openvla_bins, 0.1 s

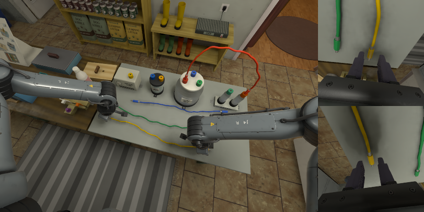R 237 217 657, 36 46 81, 18 -89 42, 34. L -302 54 732, -35 28 89, -34 85 -40, 34. Base. Camera 736, 0 -42 -91

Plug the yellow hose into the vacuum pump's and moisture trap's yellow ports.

130 131 132 128 128 128 91 126 130 134 128 128 128 91 128 128 128
